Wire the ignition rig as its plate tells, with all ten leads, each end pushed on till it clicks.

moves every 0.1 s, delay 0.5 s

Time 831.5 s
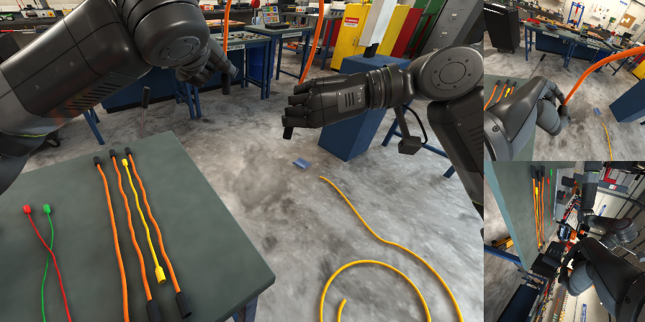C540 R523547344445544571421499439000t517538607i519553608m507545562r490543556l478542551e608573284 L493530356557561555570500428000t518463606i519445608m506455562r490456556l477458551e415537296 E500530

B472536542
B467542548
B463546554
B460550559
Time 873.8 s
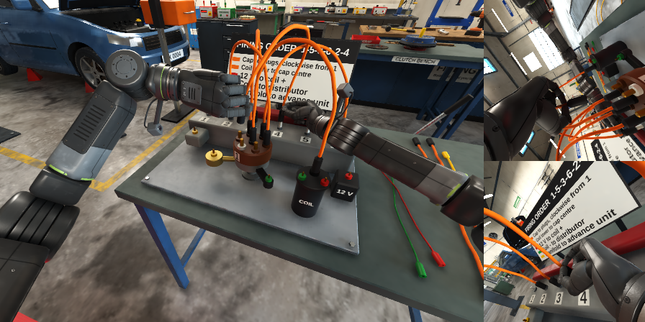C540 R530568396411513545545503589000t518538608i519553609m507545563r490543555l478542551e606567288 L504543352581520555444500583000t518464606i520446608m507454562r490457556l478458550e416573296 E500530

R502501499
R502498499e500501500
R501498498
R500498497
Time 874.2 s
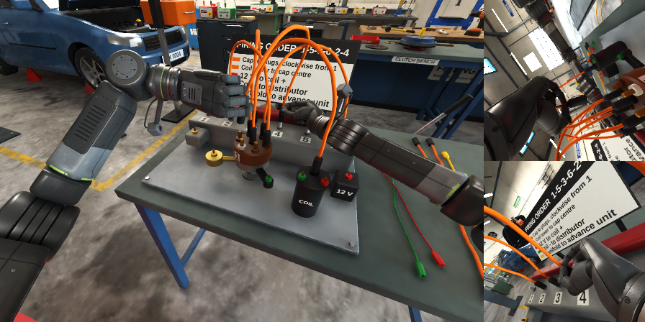C540 R530568396412514545545502589000t518538608i519553610m507545563r490543555l478542551e606566289 L504543352581520555444501583000t518464606i520446608m507454562r490457556l478458550e416573296 E500530

R500501497
R500503498
R500504499
R500506499 L500499499
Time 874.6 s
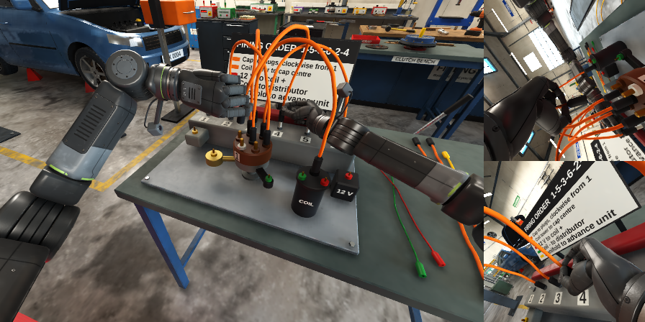C540 R530567396412514545546503589000t518538608i519553610m507545563r490543555l478542551e606565288 L504543352581520555444501583000t518464606i520446608m507454562r490457556l478458550e416573296 E500530

hold
hold
R500505500
hold
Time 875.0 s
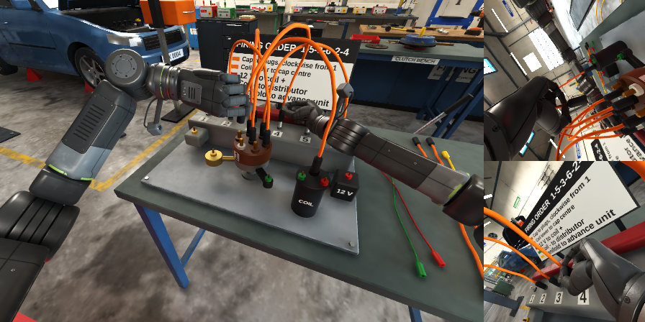C540 R529567396412513545546503589000t518538608i519553610m507545563r490543555l478542551e606566288 L504543352581520555444500583000t518464606i520446608m507454562r490457556l478458550e415573296 E500530

hold
R500501499
R500498500
R501498500
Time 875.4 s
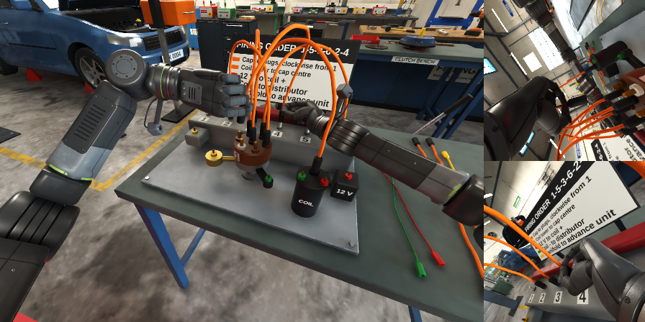C540 R529568396412514545546502589000t518538608i519553610m507545563r490543555l478542551e606566288 L504543352581520555444500583000t518464606i520446608m507454562r490457556l478458550e416573296 E500530

R502498501
R502500500
R501503500
R501505500
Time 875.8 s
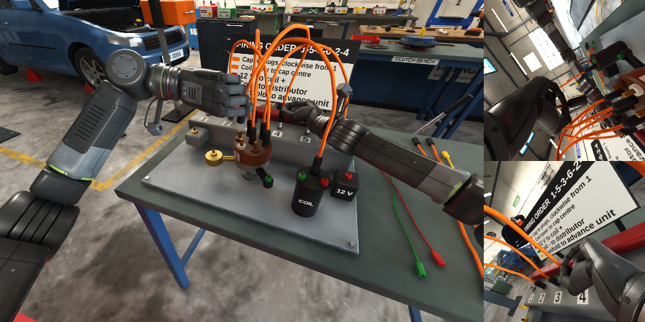C540 R529568396412514545546503589000t518538608i519553610m507545563r490543555l478542551e606565288 L504543352581520555444501583000t518464606i520446608m507454562r490457556l478458550e416573296 E500530

R501506500
hold
hold
hold
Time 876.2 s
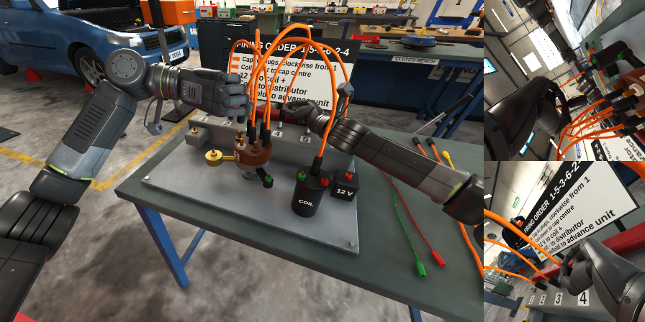C540 R530567396412513545546503589000t518538608i519553610m507545563r490543555l478542551e606566288 L504543352581520555444500583000t518464606i520446608m507454562r490457556l478458550e416573296 E500530

R501505500
hold
R501503500
R501499500
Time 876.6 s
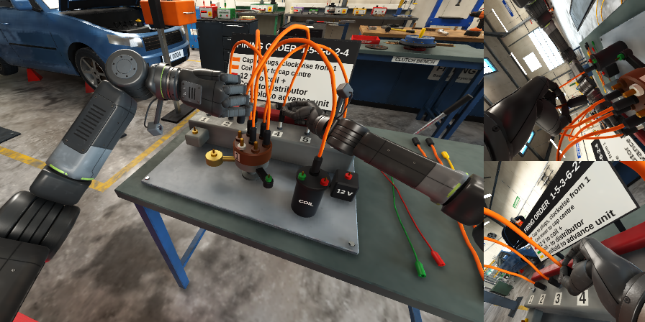C540 R530568396412514545546503589000t518538608i519553610m507545563r490543555l478542551e606566289 L504543352581520555444500583000t518464606i520446608m507454562r490457556l478458550e416573296 E500530

R500498500
R499498499
R498499499
R499501499
R499503499
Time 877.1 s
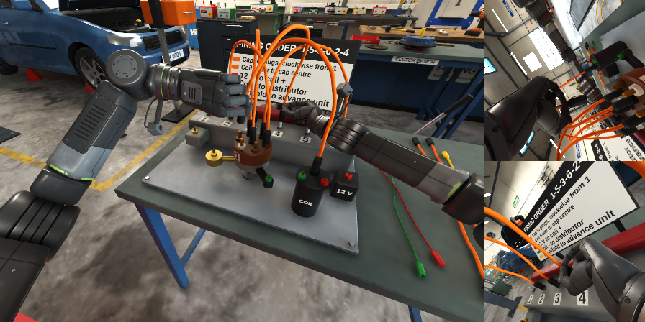C540 R530568396412514545546503589000t518538608i519553610m507545563r490543555l478542551e606565289 L504543352581520555444500583000t518464606i520446608m507454562r490457556l478458550e416573296 E500530

R499505499
R499506499
hold
hold
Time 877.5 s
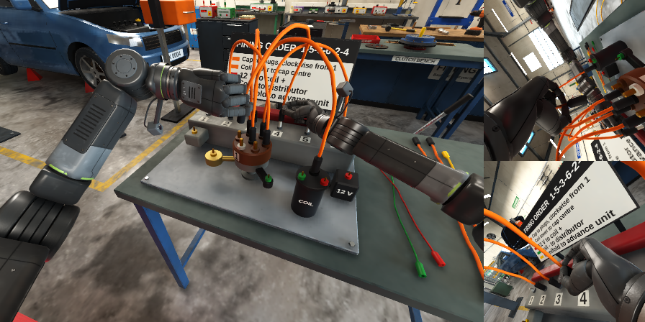C540 R530567396412513546546503589000t518538608i519553610m507545563r490543555l478542551e605566288 L504543352581520555444500583000t518464606i520446608m507454562r490457556l478458550e415573296 E500530

hold
hold
R499500500
R499496500
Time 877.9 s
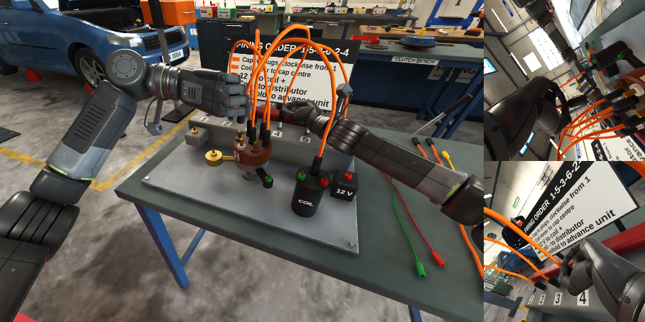C540 R530568396412514545546502589000t518538608i519553610m507545563r490543555l478542551e605566289 L504543352581520555444500583000t518464606i520446608m507454562r490457556l478458550e416573296 E500530

R499496499
R499496499
Rt504526479i506475477
Rt504527478
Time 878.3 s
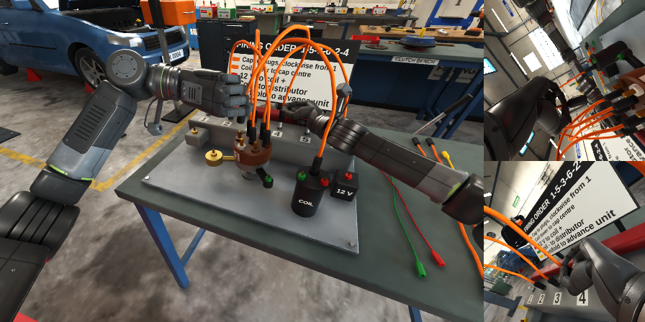C540 R530568396412514545546503589000t518538608i519553610m507545563r490543555l478542551e606565289 L504543352581520555444500583000t518464606i520446608m507454562r490457556l478458550e416573296 E500530

Rt504524482i506477480m500501499
Rt503520486i505480484m500501498r500501499l500501499
R499499498t502516489i504484488
R499500498t502515490i504485489
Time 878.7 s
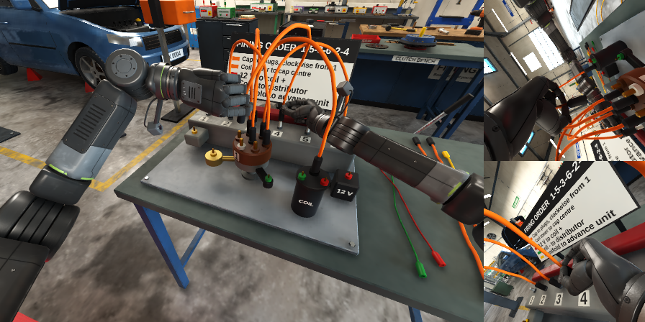C540 R530567396412513545546503589000t518538608i519553610m507545563r490543555l478542551e605566288 L504543352581520555444500583000t518464606i520446608m507454562r490457556l478458550e415573295 E500530

R500501498m500500501
R500503499t502516489i504484488r500500501l501499501
R500504499t502519487i504481485
R500505499t503522484i505479482
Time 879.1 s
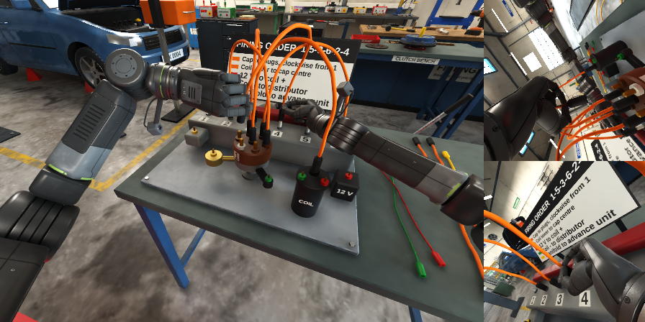C540 R529567396412512545546504589000t518538608i519553610m507546561r490544555l478542550e605567288 L504543352581520555444500583000t518464606i520446608m507454562r490457556l478458550e415573295 E500530

R500505499t504524482i506477480
Rt504526479i506475477
Rt505528477i507474475
hold
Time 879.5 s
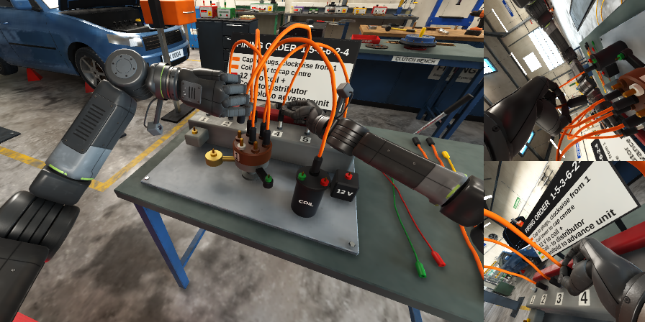C540 R529567396412512545546503589000t518538608i519553610m507546562r490544556l478542551e605567288 L504543352581520555444500583000t518464606i520446608m507454562r490457556l478458550e415573296 E500530

hold
R501501500
R500497499
hold
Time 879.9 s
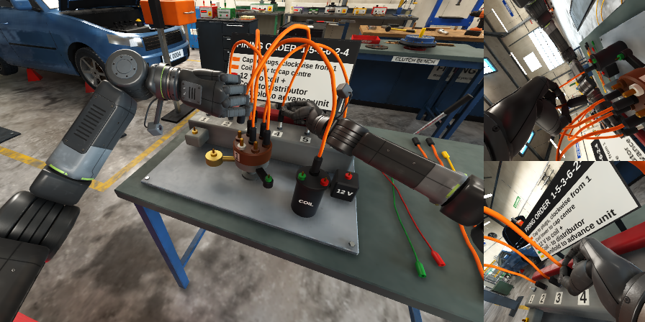C540 R529568396412513545546502589000t518538608i519553610m507546562r490544556l478542551e605566289 L504543352581520555444500583000t518464606i520446608m507454562r490457556l478458550e416573296 E500530

R499498498
R499500498
R499502498
R499504498
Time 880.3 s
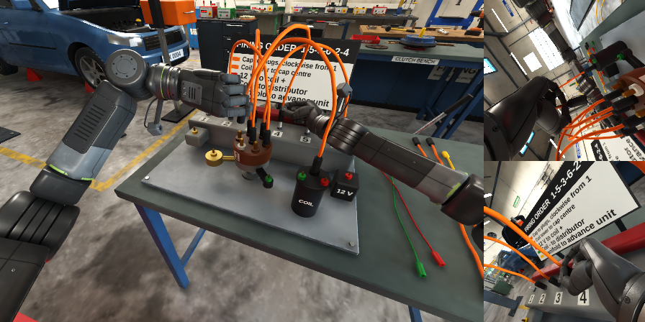C540 R529567396412514545546503589000t518538608i519553610m507546562r490544556l478542551e605566289 L504543352581520555444500583000t518464606i520446608m507454562r490457556l478458550e416573296 E500530

R500505499
hold
hold
hold
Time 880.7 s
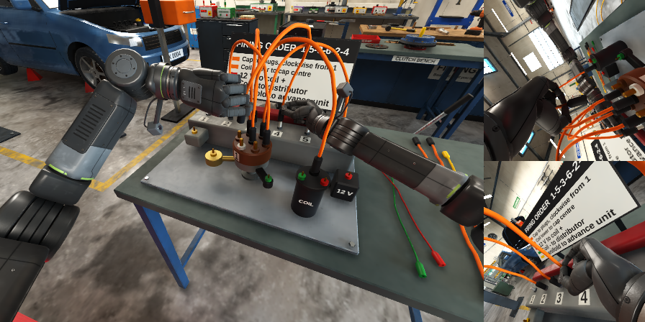C540 R529567396412512545546503589000t518539608i519553610m507546562r490544556l478542551e605567288 L504543352581520555444500583000t518464606i520446608m507454562r490457556l478458550e415573296 E500530

R500501499
R500498499
R501497501
R502498501
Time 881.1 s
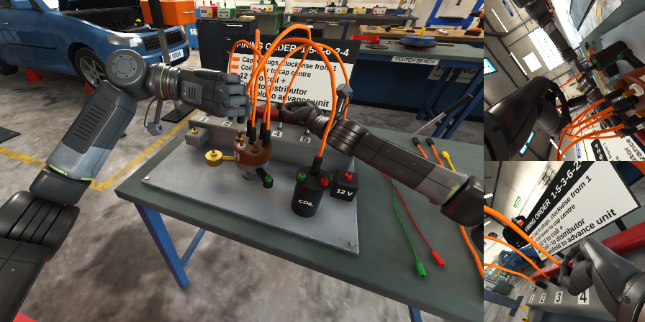C540 R529568396412513545546502589000t518539608i519553610m507546562r490544556l478542551e606567288 L504543352581520555444500583000t518464606i520446608m507454562r490457556l478458550e416573296 E500530

R501500501
R500502500t504527478i506475476
R500504500i507474476
R500505499t505528477i507474475
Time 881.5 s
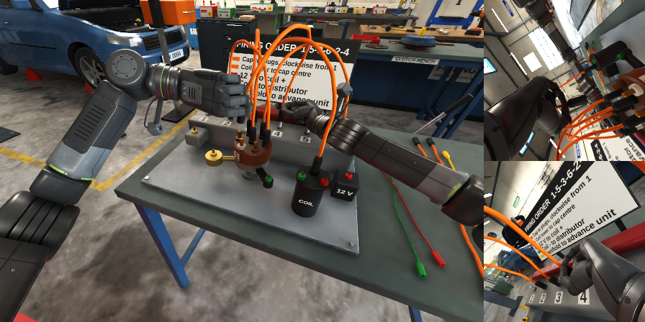C540 R529567396412513545546503589000t518539608i519553610m507546562r490544556l478542551e606566288 L504543352581520555444501583000t518464606i520446608m507454562r490457556l478458550e415573296 E500530

hold
R501505500
hold
hold
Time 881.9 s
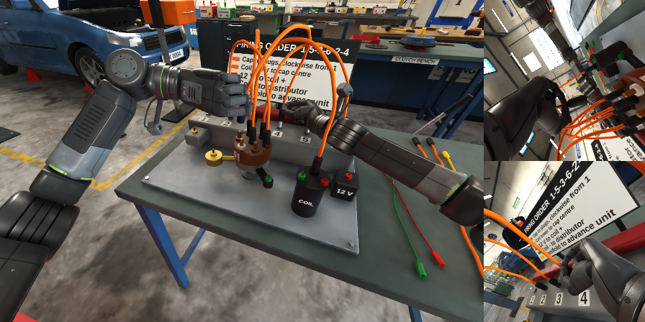C540 R530567396412512546546503589000t518539608i519553610m507546562r490544556l478542551e605567289 L504543352581520555444500583000t518464606i520446608m507454562r490457556l478458550e416573296 E500530

R501500500e499500500
R500497500
hold
R498498499
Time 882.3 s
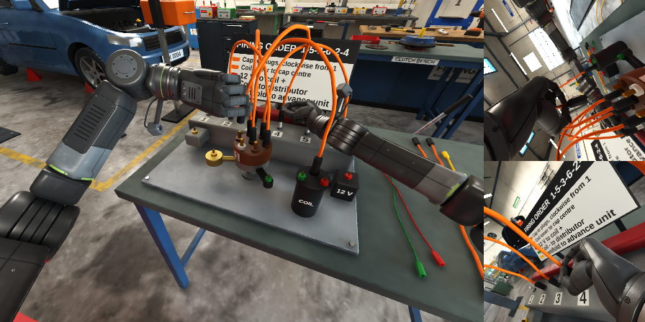C540 R530568397412514545546503589000t518539608i519553610m507546562r490544556l478542551e605567289 L504543352581520555444500583000t518464606i520446608m507454562r490457556l478458550e416573296 E500530

R498500498
R498502498
R499503499
R499505499
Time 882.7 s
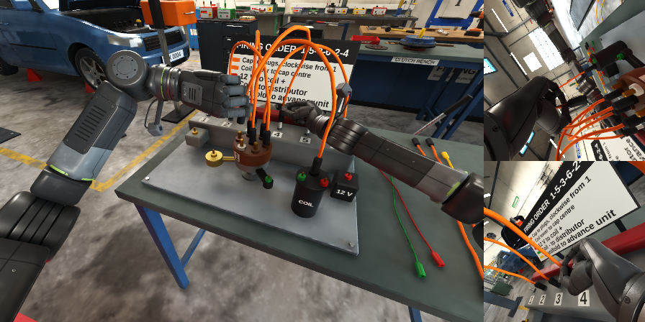C540 R530568397412513546546503589000t518539608i519553610m507546562r490544556l478542551e605566289 L504543352581520555444501583000t518464606i520446608m507454562r490457556l478458550e416573296 E500530

hold
hold
hold
R499499500
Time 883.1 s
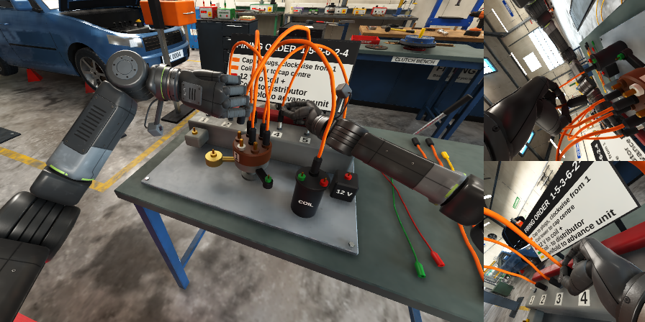C539 R529568397412513545546503589000t518539608i519553610m507546562r490544556l478542551e605566289 L504543352581520555444500583000t518464606i520446608m507454562r490457556l478458550e415573296 E500530

R499495500
hold
hold
R499497498t504525480i506476478
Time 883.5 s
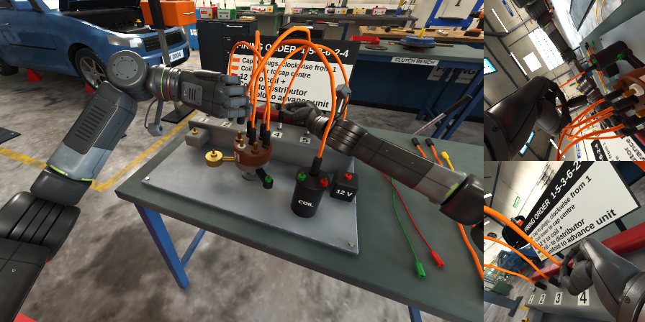C539 R529568397412514545546502589000t518539608i519553610m507546562r490544556l478542551e605566289 L504543352581520555444500583000t518464606i520446608m507454562r490457556l478458550e416573296 E500530

Rt503521485i505479483m500500499r500500498l500501499
Rt502517488i504483487m500500498
Rt502515490i504484489m500500499r500500499
Rm500500501
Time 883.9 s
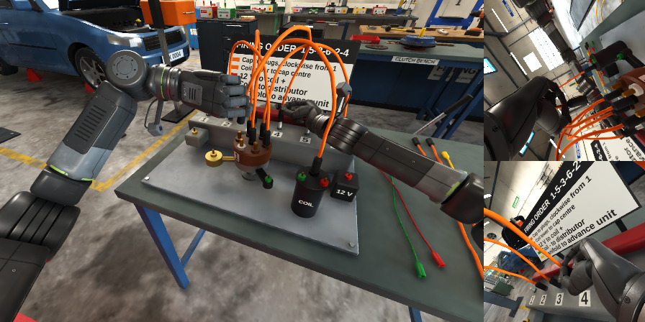C540 R529567396412513545546504589000t518539608i519553610m507546562r490544556l478542551e605566289 L504543352581520555444500583000t518464606i520446608m507454562r490457556l478458550e415573295 E500530

Rr500500501
Ri504484488l501499501
R499499499499500499500t502517489
R497498500497500494500i504483487
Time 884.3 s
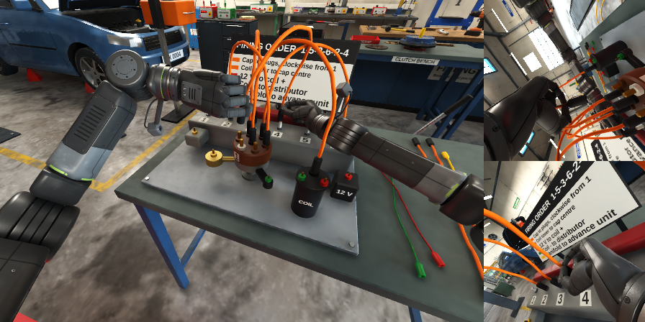C540 R529567396412512545546504589000t518538608i519553610m507546561r490544554l478543550e605566289 L504543352581520555444500583000t518464606i520446608m507454562r490457556l478458550e415573296 E500530

R496497500494500489500t502518488
R495497500492500486500t503519487i505481485
R496498501491500486500t503521485i505480483e490452507
R497498501493500489500t503523483i505478481e489461505
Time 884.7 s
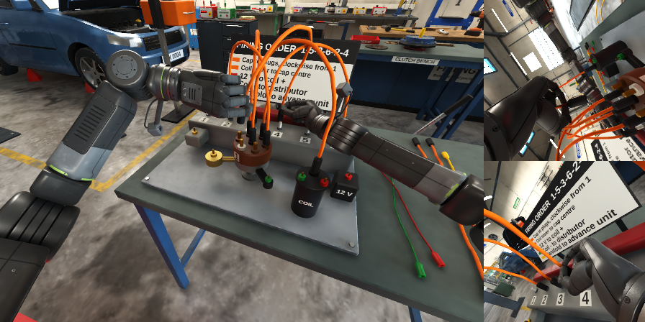C540 R529567396412512545546504589000t518538608i519553610m507546562r490544555l478542550e605566289 L504543352581520555444500583000t518464606i520446608m507454562r490457556l478458550e415573296 E500530

R499498500496500493500t504525480i506476478
R499499498498500496500t504526479i506475477
R500500498499500498500
R499499499
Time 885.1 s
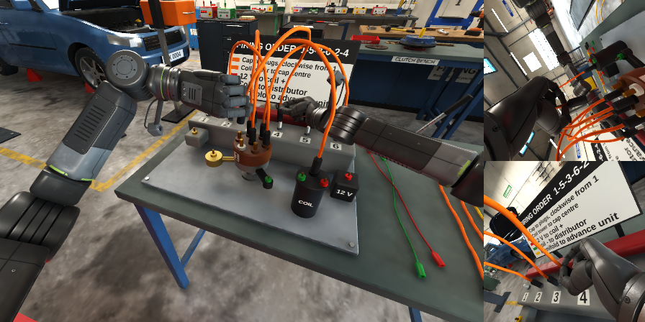C540 R527567397415531543547504588000t518538608i519553610m507546562r490544556l478542551e603550291 L504543352581520555444500583000t518464606i520446608m507454562r490457556l478458550e415573296 E500530

Rt504527478
Ri506474476
hold
R500500498t505528477i507474475
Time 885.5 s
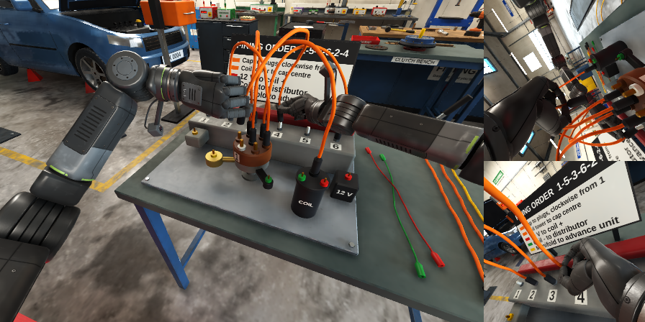C539 R528568397418539542547504588000t518538608i519553610m507546562r490544556l478542551e602544291 L504543352581520555444500583000t518464606i520446608m507454562r490457556l478458550e415573296 E500530

R500503498t505528476i507473474
R500505499
R499505499
R499503499
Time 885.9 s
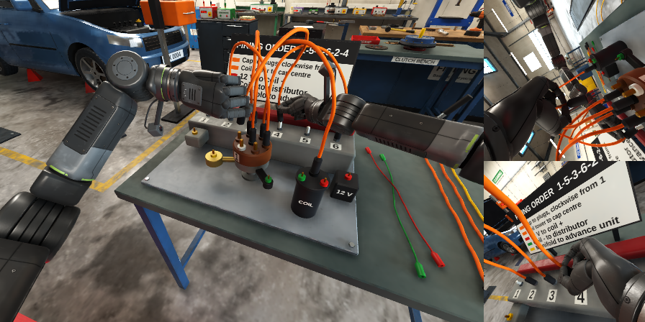C540 R528568397418539542547504588000t518539608i519553610m507546562r490544556l478542551e601544291 L504543352581520555444500583000t518464606i520446608m507454562r490457556l478458550e415573296 E500530

hold
hold
R501499498498500496500t504525481i506476479m500500499r499500499l500501499
R502499497495499492500t503521485i505479483m500500498r499501498
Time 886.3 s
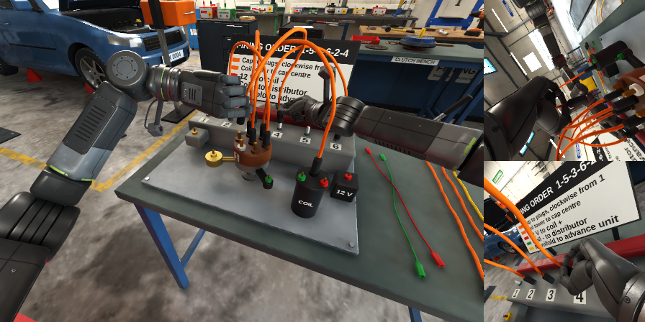C540 R528570397418539542547504588000t518539608i519553610m507546562r490544556l478542551e601545292 L504543352581520555444500583000t518464606i520446608m507454562r490457556l478458550e415573296 E500530

R503499496494499490500t502517489i504483487e491473501
R504499496494500489500t502515490i504484488m499500500e490475501
R504500496493500488500m500500501r500500501
R504500497493499489500l500499501
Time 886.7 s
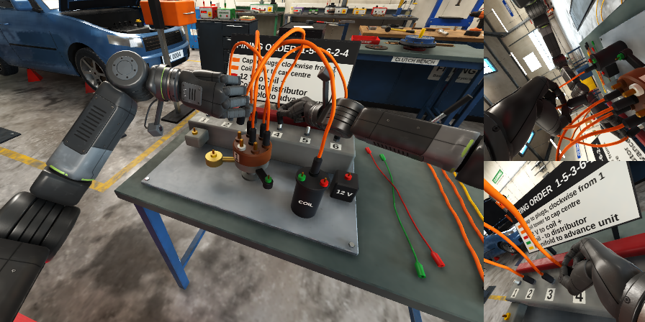C540 R528570397419541542547504588000t518539608i519553610m507546562r490543555l478542550e601545292 L504543352581520555444500583000t518464606i520446608m507454562r490457556l478458550e415573296 E500530

R502501497495499493500m500500501
R501501498498500497500t503518488i505482486
Rt503520486i505480483r500499500
Rt504523484i506478481
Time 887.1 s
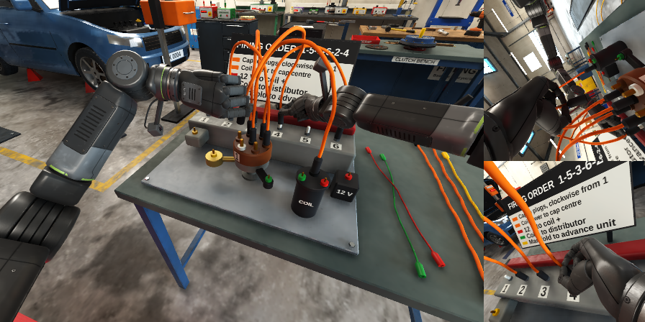C539 R530571396426555537548505588000t518538608i519553610m506546561r489544554l478543550e598535292 L504543352581520555444500583000t518464606i520446608m507454562r490457556l478458550e416573296 E500530

Rt504525481i506476478m500499501
R499504499t505528477i507473474
R499509499
R498513499
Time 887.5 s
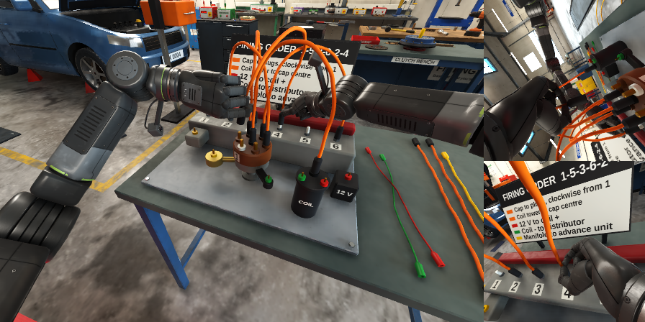C539 R531571396429562535548505588000t517539607i519553610m506546562r490543555l477542550e597532292 L504543352581520555444500583000t518464606i520446608m507454562r490457556l478458550e416573296 E500530

R498517499
R498517500
R498521499
R498523500t505527478
Ri507472475
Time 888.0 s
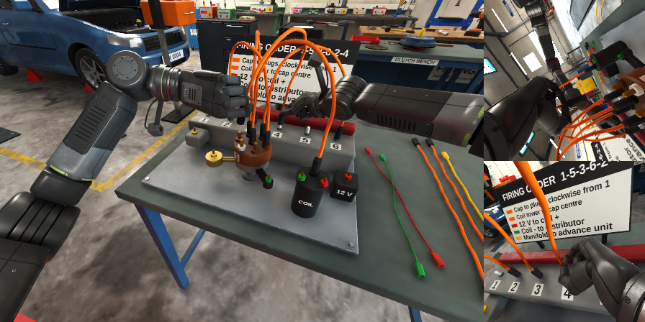C539 R531572396429561535548505588000t517539607i519553610m506545563r490543555l477542550e597533292 L504543352581520555444500583000t518464606i520446608m507454562r490457556l478458550e416573296 E500530

Rt505527479
hold
hold
R500515500t504524482i506475479m500500501r500500501l501500501e497502503
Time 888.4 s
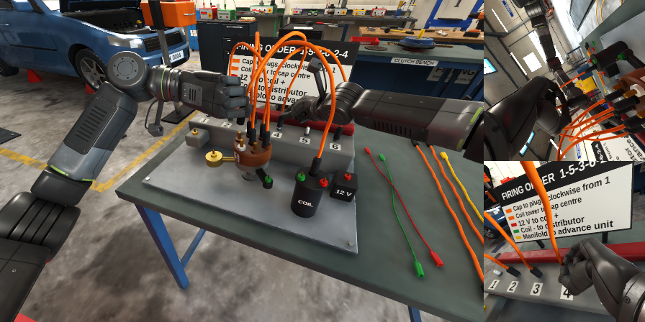C539 R531574397429560536547504588000t517540606i519554609m506545563r490543555l477542550e597535294 L504543353581520555444500583000t518464606i520446608m507454562r490457556l478458550e416574297 E500530

R500512500499500500500t502512492i503487489m500499505r500500503l502498502e499501501
R499507499t501498499i500503497m500498508r500498508l502497505 L501500501
R499503498500500500500t500491502i499510499m500499506r500498505l501498508 L502501501
R499501498t500490503i499511500m500500504r500499503 L504505502
R500498498t498489504i499508501m500500502r500500502 L507510502499500499500
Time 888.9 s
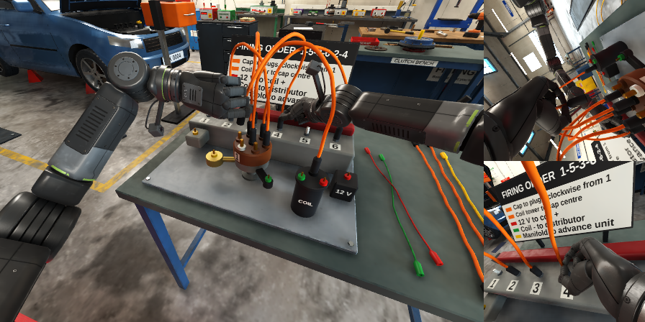C539 R530574397429561536547504588000t517539606i519554609m506545563r490543556l478542551e596535294 L504543353581520555444500583000t518464606i520446608m507454562r490457556l478458550e416573297 E500530

R501495497t498494501i499502501m500500504 L509515503
R505492495501499500500t499500499r500500502 L510517504498500499500
R511489492502499498500i500499500r500500502 L511519505498500499500
R517486489502499498500t500502499 L511519505498500498500
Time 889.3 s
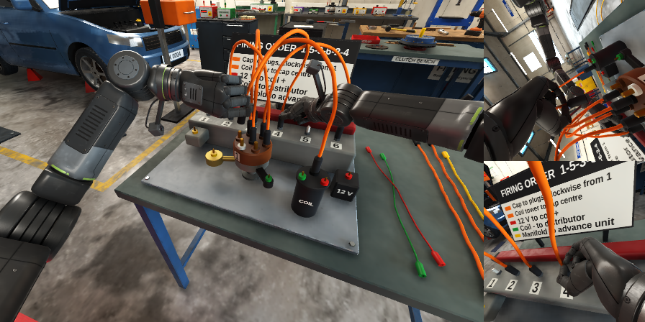C540 R530575396429561535547504588004t519534606i518562607m506543570r490541562l479539558e597534292 L505544352581520555444501583000t518464606i520446608m507454562r490457556l478458550e416573296 E500530

R521479487502499498500 L509517505
R523474486501499499500r500499501e517488483 L507512503499500499500e506505500
R519477488 L504506501499500500500
R512485491 L501502500
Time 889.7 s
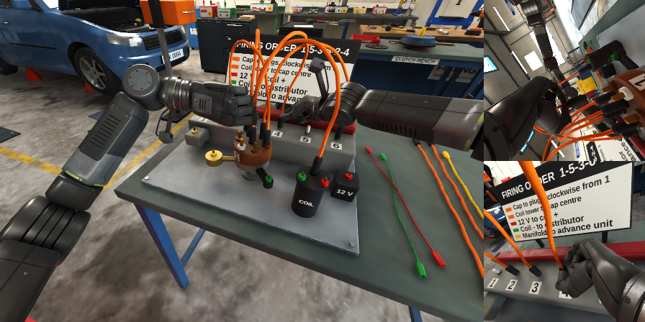C540 R533572395429561536547502588010t517529607i517564608m506543574r490541564l479539559e599533290 L509551354582520554444504583000t518464606i520446608m507454562r490457556l478458550e420578296 E500530

R504493495
L499500500
hold
hold
